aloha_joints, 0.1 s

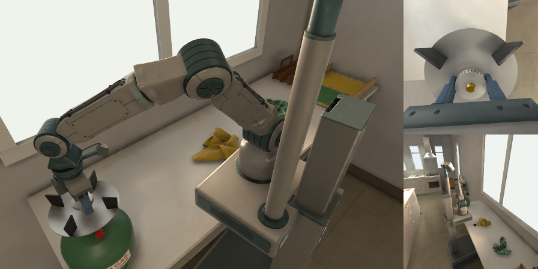R joints -86 38 -35 88 24 61 142, 315 499 1054, 0 1 -100, -99 12 0, 53. Torso joints 581. Base. Camera -226 645 1650, 51 -60 -62, -77 -64 -1
[-1.509, 0.660, -0.617, 1.538, 0.419, 1.072, 2.482, 0.48, 0.581, 0.000, 0.000, 0.000]

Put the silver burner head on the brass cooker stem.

[-1.492, 0.653, -0.590, 1.536, 0.399, 1.069, 2.391, 0.58, 0.581, 0.000, 0.000, 0.000]
